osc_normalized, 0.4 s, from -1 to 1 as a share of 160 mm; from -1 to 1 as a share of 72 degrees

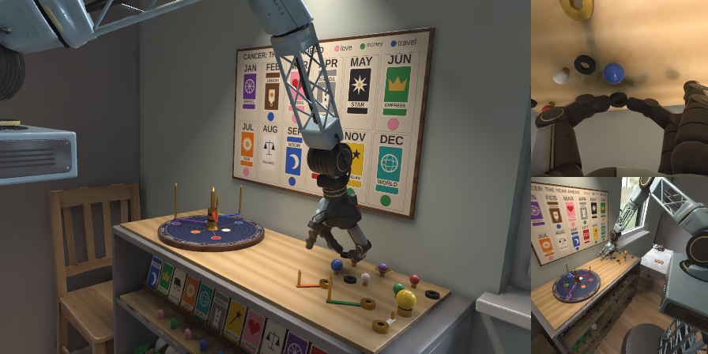R 760 -373 937, 34 -7 -94, 30 95 4, 24, tips 0 -26 158, 30 110 168, 0 21 160, -30 116 165. Camera -181 -782 1301, 80 58 -16, 59 -80 5

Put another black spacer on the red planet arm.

[-0.018, 0.374, 0.115, -0.001, 0.003, -0.044, 0.88, 0.000, 0.000, 0.000, 0.000, 0.000, 0.000, 0.000, 0.000, 0.000, 0.000, 0.000, 0.000]
